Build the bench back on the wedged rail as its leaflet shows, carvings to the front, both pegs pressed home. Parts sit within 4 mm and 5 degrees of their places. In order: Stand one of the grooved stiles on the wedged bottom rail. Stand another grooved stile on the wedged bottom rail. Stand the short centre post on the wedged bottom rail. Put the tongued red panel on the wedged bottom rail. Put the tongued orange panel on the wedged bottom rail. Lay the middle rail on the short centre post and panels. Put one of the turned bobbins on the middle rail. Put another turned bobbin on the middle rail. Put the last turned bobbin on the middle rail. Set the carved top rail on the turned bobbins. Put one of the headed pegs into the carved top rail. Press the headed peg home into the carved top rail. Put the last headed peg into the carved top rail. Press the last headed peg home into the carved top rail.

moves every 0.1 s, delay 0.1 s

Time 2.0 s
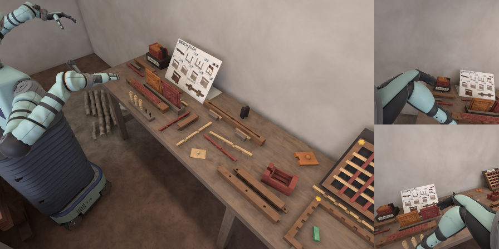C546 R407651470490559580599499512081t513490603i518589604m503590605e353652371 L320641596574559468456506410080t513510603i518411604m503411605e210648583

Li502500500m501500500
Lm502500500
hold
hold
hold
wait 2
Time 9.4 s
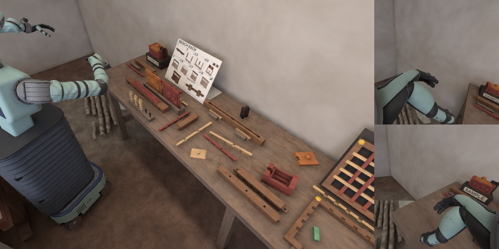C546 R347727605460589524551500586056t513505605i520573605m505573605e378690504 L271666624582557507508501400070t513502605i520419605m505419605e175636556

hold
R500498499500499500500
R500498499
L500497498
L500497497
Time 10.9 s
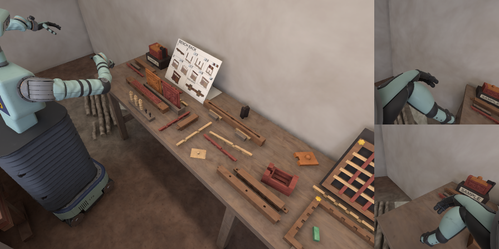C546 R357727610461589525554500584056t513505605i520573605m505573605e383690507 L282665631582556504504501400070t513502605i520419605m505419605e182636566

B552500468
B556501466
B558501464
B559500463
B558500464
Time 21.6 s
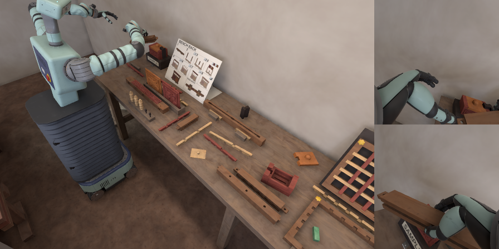C546 R421688646498596528546476586029t514519604i520560605m505560605e429654542 L365665674580557481477500403070t513502605i520419605m505419605e253636639

R521485476498484479500
R522490474498483477500
R523492474498483477500
R523493474498483477500
R522494475498484478500
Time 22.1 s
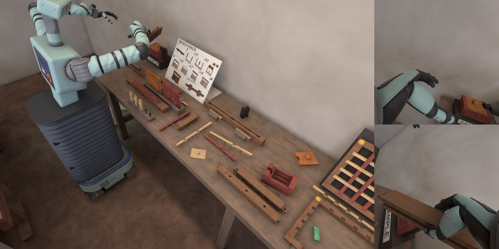C546 R434682634529591530505467594029t514519604i520560605m505560605e438649528 L365665674580557481477500403070t513502605i520419605m505419605e253636639

R521495476498485480500
R519495477499486481500t500520495i499489497
R518495479499486482500e506492476
R517496479498487483500
R517495479499488483500
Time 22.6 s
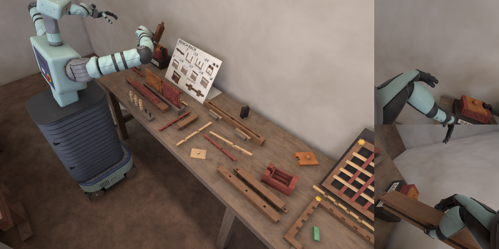C546 R446679623551576540466474591029t514519604i520560605m505560605e444646513 L365665674580557481477500403070t513502605i520419605m505419605e253635639

R517496480499488483500
R518495480498488484500
R517495481498488484500
R515496482499489485500
R511496486500492489500
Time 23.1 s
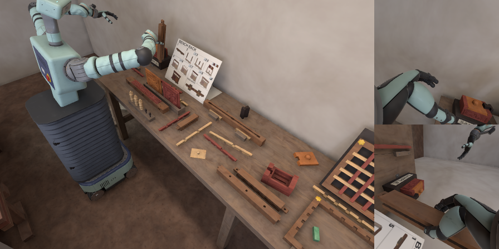C546 R457677613562558553440491580029t514519604i520560605m505560605e446641500 L365665674580557481477500403070t513502605i520419605m505419605e253635639

R506497491500495493500
R502497496
R500498498
R499498499499500500500
hold
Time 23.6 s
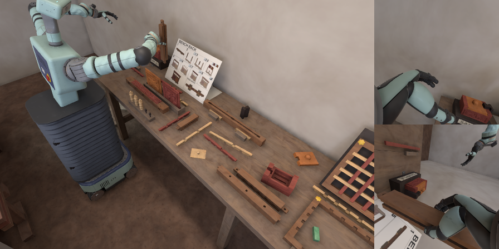C546 R460677610563553557435497576029t514519604i520560605m505560605e446638497 L365665674580557481477500403070t513502605i520419605m505419605e253635640

hold
hold
hold
R498499499
hold
hold
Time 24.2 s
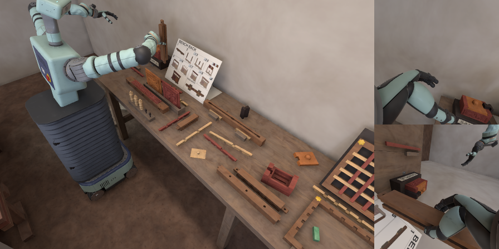C546 R459677610563553556435497576029t514519604i520560605m505560605e446637497 L365665674580557481477500403070t513502605i520419605m505419605e253635640

hold
B500498500
B500492500
B500483500
B499474500
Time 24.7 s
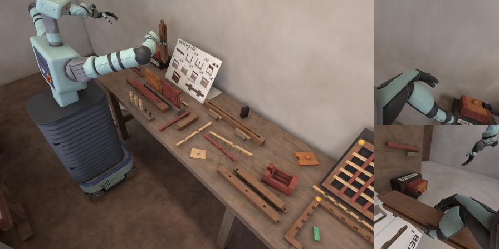C546 R460677609564553556435498576029t514519604i520560605m505560605e447637496 L366666673580557481477500403070t513502605i520419605m505419605e254635638

B499465500
B499457500
B499451500
Rt499520494m500490497 B499445500
B498440500
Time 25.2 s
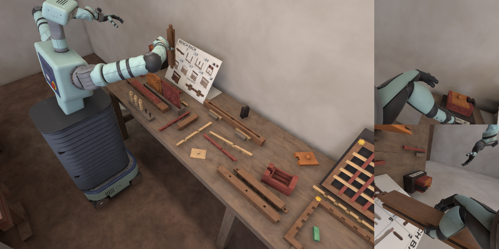C546 R476677591563553556435497576029t514519604i520560605m505560605e460637480 L381665655580557481477500403070t513502605i520419605m505419605e267636623

B498437500
B498434500
B498432500
B498432500
B499434500
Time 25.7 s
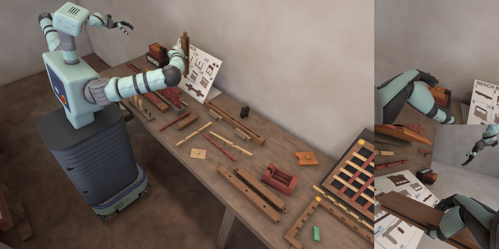C546 R499677563563553556435497576029t513519604i520559605m506560605e483637453 L404665627580557481477500403070t513502605i520419605m505419605e290635595

R498498500 B499436500
B498440500
B498444500
Rt502520494i498489497 B499450500
B499458500
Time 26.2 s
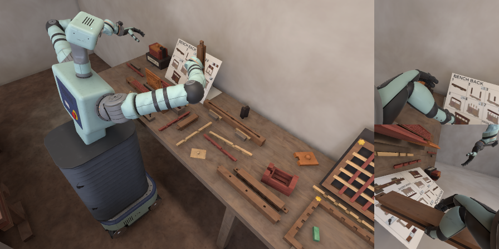C546 R521677537563553557435497576029t513519604i520559605m506560605e505637426 L426665601580557481477500403070t513502605i520419605m505419605e312635569

B499465499
B499473500
B500482500
B500491500
hold
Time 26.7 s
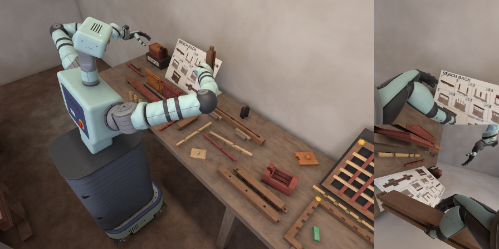C546 R531677525563553556435497576028t514519604i520560605m506560605e516637413 L437665589580557481477501403070t513502605i520419605m505419605e324635555

hold
hold
hold
hold
R501502498
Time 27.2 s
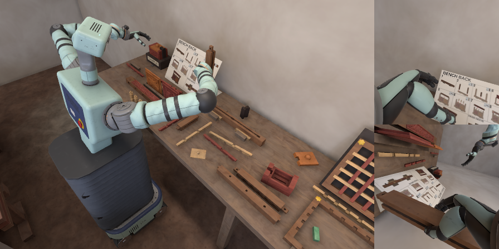C546 R530677526563553556435498576028t514519604i520560605m506560605e517637412 L436665590580557481477500403070t513502605i520419605m505419605e324635555

R502508500
R504517502
R507524503t500519495m499489496
R508526503
R506526502
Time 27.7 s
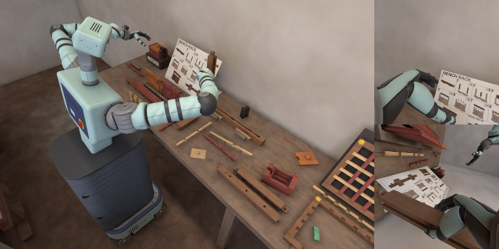C546 R533687527563553556435497576029t514519604i520560605m506560605e518643414 L436665590580557481477500403070t513502605i520419605m505419605e324636555

R503522500
R501515499
R499509499
R499504499
R499500499
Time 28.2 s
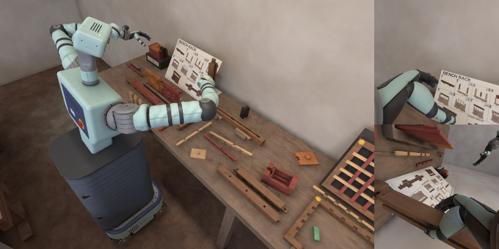C546 R535697528563553556435497576029t514519604i520560605m505560605e518652416 L436665589580557481477500403070t513502605i520419605m505419605e324635555

hold
hold
R499498498
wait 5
R499498498
hold
hold
R500499499
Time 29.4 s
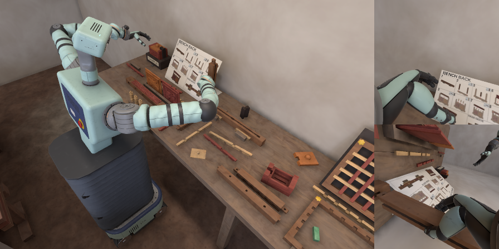C546 R535697528563553556435497576029t514519604i520560605m505560605e518653416 L436665590580557481477500403070t513502605i520419605m505419605e324635555

R500500499
R500501499500500499500
R500502499500500498500
R500501499
R499500499
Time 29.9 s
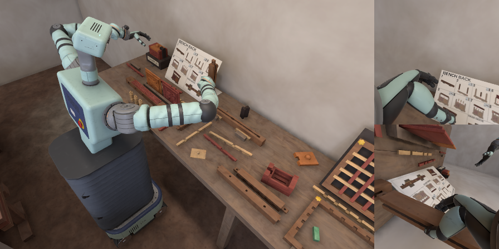C546 R536699528564552556435499576029t514519604i520560605m505560605e518654416 L436665590580557481477500403070t513502605i520419605m505419605e324635555

R499499499
hold
hold
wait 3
R499499499500501500500
R499500499
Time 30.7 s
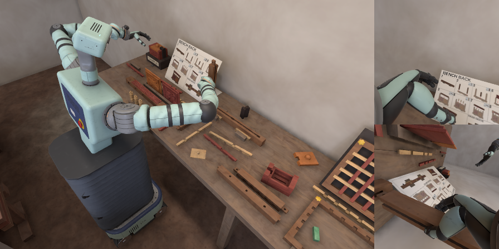C546 R536699529564552556435499576029t514519604i520560605m505560605e518655417 L436665590580557481477500403070t513502605i520419605m505419605e324635555

R499500498
R499502498
R499503498
R499503499
R499502499
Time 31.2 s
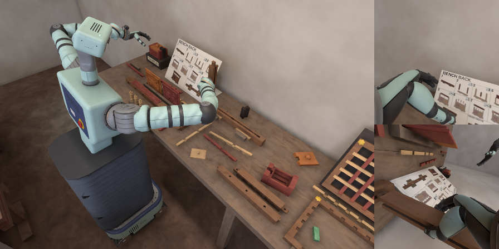C546 R536701528565552556435499576029t514519604i520560605m505560605e518657417 L436665590580557481477500403070t513502605i520419605m505419605e324635555

R499501498
R499500498
hold
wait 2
R499499499
R499501499
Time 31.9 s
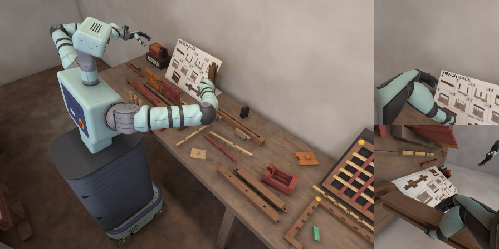C546 R536702528565552556435499576029t514519604i520560605m505560605e518658417 L436665590580557481477500403070t513502605i520419605m505419605e324635555

R499504499
R499506499
R498507498499500499500t499519495
R498507498
R499505499
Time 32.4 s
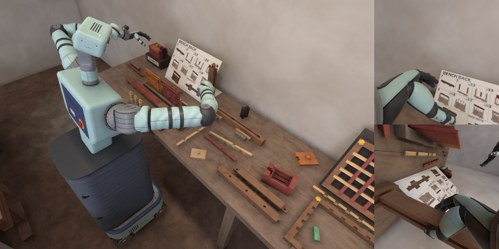C546 R536706529565552555435500576029t514519604i520560605m505560605e518661417 L436665590580557481477500403070t513502605i520419605m505419605e324635555

R499502499
R499500499
hold
hold
hold
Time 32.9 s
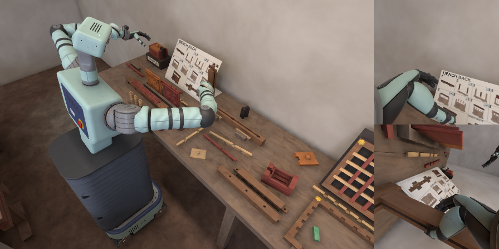C546 R536708529565552555435500576029t513519604i519559605m505560605e518663417 L436665589580557481477500403070t513502605i520419605m505419605e324635555

Rt500510498i500495499m500495499
Rt501500500i501500500m500499500
Rt500499500i500501500m500501500
Rt500499500i500502500m500502500
R500499499t500499500i499502500m500503500
Rt500498500i500503500m500503500
Rt500493500i500507500m500506500
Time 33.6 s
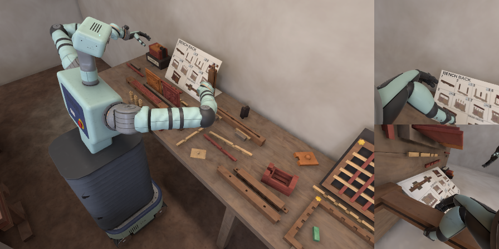C546 R536708529565552555435500576035t513515604i519562605m505563605e518663417 L436665590580557481477500403070t513502605i520419605m505419605e324636555

Rt500493500i500506500
Rt500496500i500504500
Rt500499500
R498498497m500501500 L501500495t500496500i500505500m500505500
R496496496 L504502490500501500500
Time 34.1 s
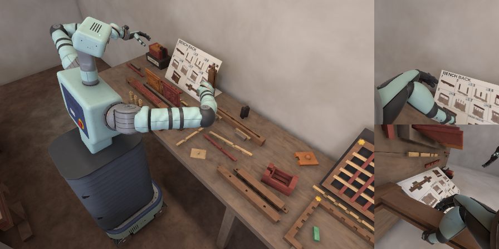C546 R536708529565552555435500576046t513509604i520568605m505568605e518662417 L436665589580557481477500403070t513502605i520419605m505419605e324635555

R492492493 L510506481501503501500i500505500m500505500
R488489490 L516511470502505502500t500497500i500503500m500503500
R485488487 L520515462502506502500t500497500
R484487486 L522517459501507503500t500501500
R484486486t500495500i500506500m500505500 L523517458501507503500t500493500i500504500m500504500
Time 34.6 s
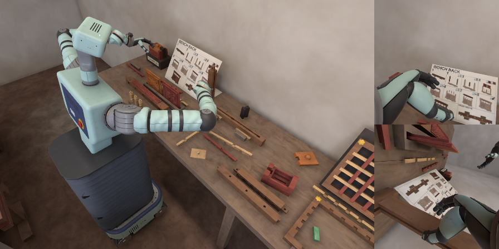C546 R530703524565552555436500576047t513509604i520568605m505569605e519663412 L445672575577560476469502405058t513497605i520426605m505426605e328643560

R484486486501501501500t500489500i500511500m500511500 L523518457502507502500t500499500i500501500m500501500
R489485485503504505500i500511500m500511500 L523517457502507502500t500496500i500503500m500503500
R495485483505507511500t500493500 L523517458501507503500t500501500i500499500m500499500
R501485481507510517500 L523517458501507503500
R506485478509513522500 L523518457502507503500e541527505
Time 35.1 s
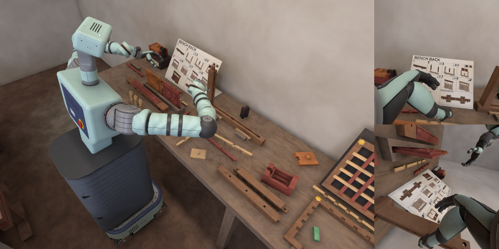C546 R525696515563557553443488581069t513499605i520580605m505580605e519663403 L458683552569564468457502410053t513494605i520428605m505428605e345662568

R508484477510515524500 L523518457502507502500i500499500e543524501
R509484478511516524500 L523517458501507502500e543525498
R509485478511515524500 L522517458501507503500e544524494
R509485478511515524500 L522517458501507503500
R509484478511515524500 L522517458502507502500
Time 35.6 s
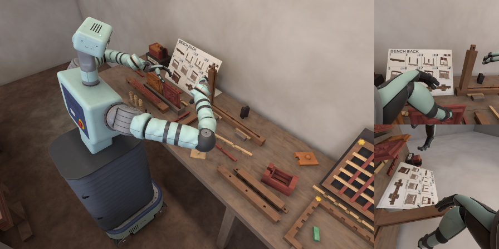C546 R530689503547574549482454587070t512498605i520581605m505581605e516667389 L472694528561569461445502417055t513495605i520427605m505427605e369676568

R508485477510515524500 L522518459502507502500
R509485477510515524500 L522517459501507503500
R509485478511516524500 L522517459501507503500e539512480
R508486478511516524500 L523517459502507502500e537510478
R508486477510515524500 L523517459502507502500e535510476
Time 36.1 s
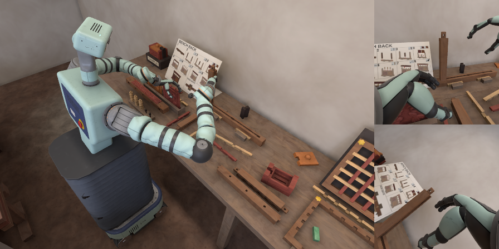C546 R535681491524581554533441574070t512498605i520581605m505581605e513668378 L485705505552573456434501425055t513495605i520427605m505427605e392687559

R508485478510515524500 L521516460501506502500e532508475
R508485478510515524500 L520516462501506502500e529507475
R508486477510515524500 L516513469501505502500e523505478
R507486478510515524500 L510508480500503501500e515502485
R507486478510516524500 L505503489500502500500
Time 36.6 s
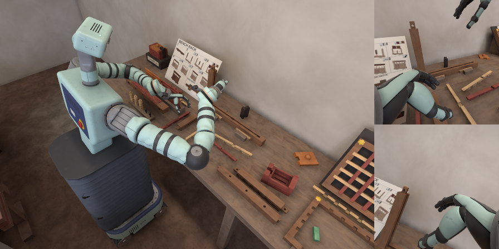C546 R540674478503576565576456548070t512498605i520581605m505581605e508663367 L497714485543577452426500433055t513495605i520427605m505427605e409691546

R507486478510516524500
R507486478510515523500 L499499500
R506487479510514522500
R505489482508512519500
R503492487505508513500
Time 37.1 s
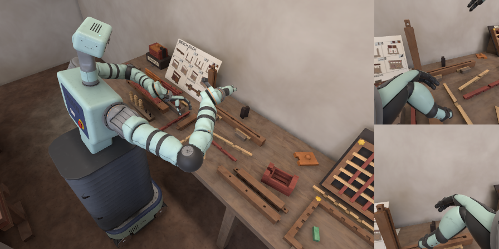C546 R544667467492561579598491517070t512498605i520581605m505581605e502652359 L498715483543577452425500434055t513495605i520427605m505427605e411691544

R501495493503505507500 L499498501
hold
hold
hold
hold
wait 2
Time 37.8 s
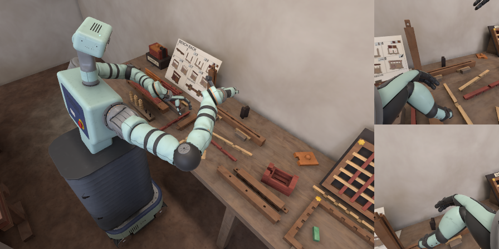C546 R545665465491557581599500511070t512498605i520581605m505581605e500648357 L498715483543577452425500434055t513495605i520427605m505427605e411691544

R497498500 L498498501
hold
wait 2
B500498500
B500492500
B499484500
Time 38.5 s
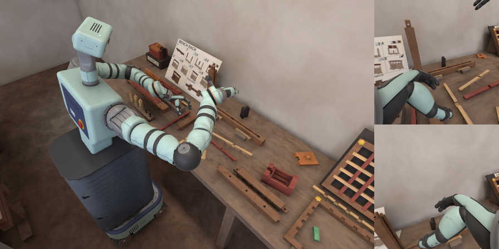C546 R545665465491557581599500511070t512498605i520581605m505581605e500648356 L498715484543577452425500434055t513495605i520427605m505427605e411691544

B498475500
B498467500
B498460500
B497454500
B497448500
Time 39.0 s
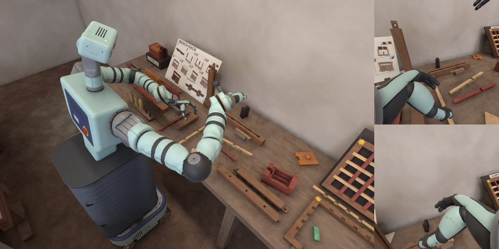C546 R554665453491558581599500511070t512498605i520581605m505581605e509648344 L507714472543577452425500434055t513495605i520427605m505427605e421691532

B497442500
B496438500
B496435500
B496433499
B496432499
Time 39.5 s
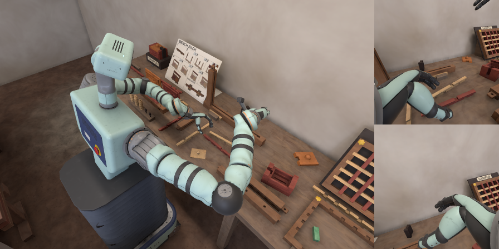C546 R574665427491557581599500511070t512498605i520581605m505581605e530648319 L527715446543577452425500434055t513495605i520427605m505427605e441691506

B496431500
B496433500
B496435500
B497438500
B497443500
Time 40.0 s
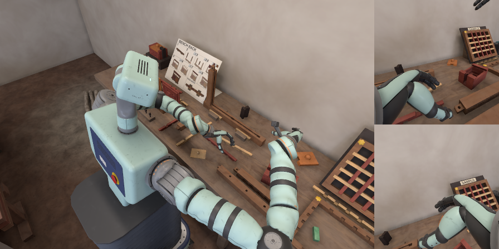C546 R598665397491557581599500511070t512498605i520581605m505581605e553648289 L551715416543577452425500434055t513495605i520427605m505427605e464691476

B497448500
B497453500
B498460500
B498468500
B498476500
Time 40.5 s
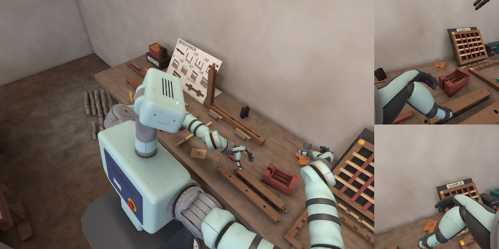C546 R615665374491557582599500511070t512498605i520581605m505581605e570648267 L568715394543577452425500434055t513495605i520427605m505427605e481691454

B499484500
B500492500
hold
hold
hold
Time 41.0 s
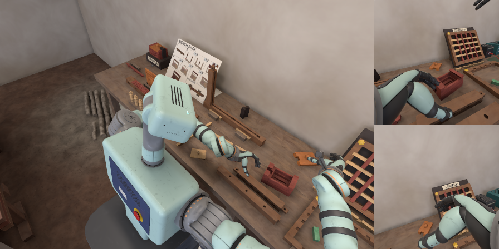C546 R620665369491557581599500511070t512498605i520581605m505581605e575648261 L573715388543577452425500434055t513495605i520427605m505427605e486691448

hold
hold
hold
hold
hold
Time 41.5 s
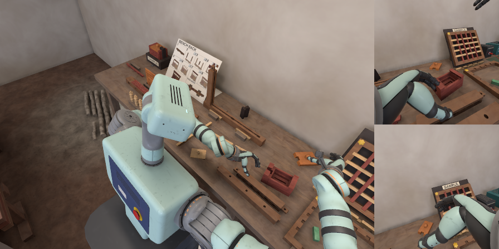C546 R620665369491557581599500511070t512498605i520581605m505581605e575648261 L573715388543577452425500434055t513495605i520427605m505427605e486691448

L499502501
L501508502
L503516504
L504523506
L506527505
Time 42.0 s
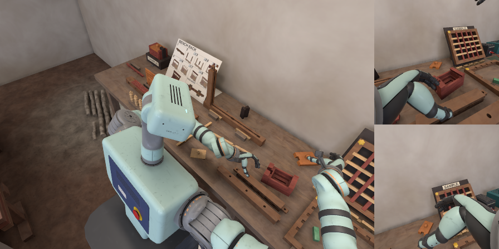C546 R620665369491557581599500511070t512498605i520581605m505581605e575648261 L574719389543577452425500434055t513495605i520427605m505427605e485693448

L507528503e500508493
L508524498
L508519494
L505513494
L502506495
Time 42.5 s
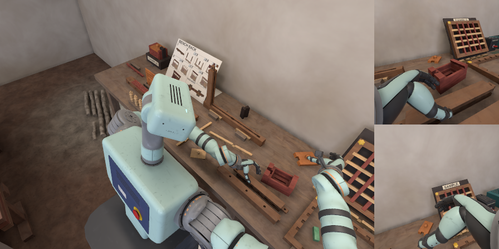C546 R620665369491557581599500511070t512498605i520581605m505581605e575648261 L579734389542577452425500434055t513495605i520427605m505427605e486698443

L500501498
L499499499
L499499500
hold
hold
L501501498
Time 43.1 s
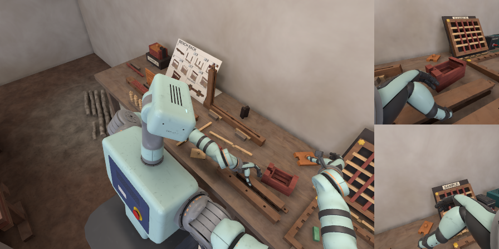C546 R620665369491557581599500511070t512498605i520581605m505581605e575648261 L580736388543577452425500434055t513495605i520427605m505427605e486699441

L503506495i500503500m500503500
L506512492t500498500
L508515489
L508515490t500497500e508503486
L506512492i500502500m500502500e507501489
